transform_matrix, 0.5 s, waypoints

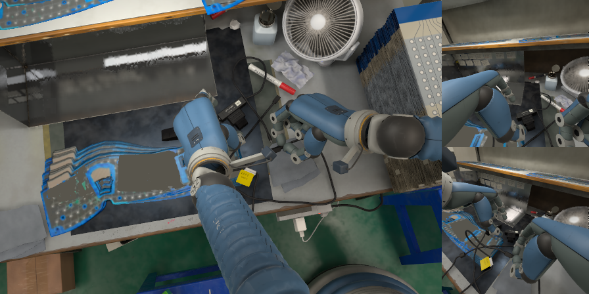R 696 295 105, -20 35 -92, 96 28 -10, 0, tips 28 62 177, 36 86 180, 11 73 100, -19 70 89. L 787 432 113, 26 -37 -89, -89 -44 -7, 52, tips 27 -21 197, 27 -129 200, 11 -70 119, -18 -65 106. Camera 495 495 1066, 23 -4 -97, -18 -98 0
right matrix: -0.217 0.955 -0.199 0.696 0.895 0.277 0.351 0.295 0.390 -0.102 -0.915 0.105; gripper: 0.000; thumb: 0.028 0.062 0.177; index: 0.036 0.086 0.180; middle: 0.011 0.073 0.100; ring: -0.019 0.070 0.089
left matrix: 0.371 -0.893 0.256 0.787 -0.817 -0.445 -0.366 0.432 0.441 -0.073 -0.895 0.113; gripper: 0.052; thumb: 0.027 -0.021 0.197; index: 0.027 -0.129 0.200; middle: 0.011 -0.070 0.119; ring: -0.018 -0.065 0.106

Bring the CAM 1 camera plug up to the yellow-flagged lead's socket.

right matrix: -0.218 0.955 -0.201 0.696 0.895 0.278 0.349 0.295 0.389 -0.104 -0.915 0.105; thumb: 0.031 0.073 0.172; index: 0.036 0.075 0.174; middle: 0.011 0.073 0.101; ring: -0.019 0.070 0.090
left matrix: 0.422 -0.879 0.221 0.801 -0.819 -0.475 -0.323 0.416 0.389 -0.045 -0.920 0.089; gripper: 0.053; thumb: 0.027 -0.020 0.199
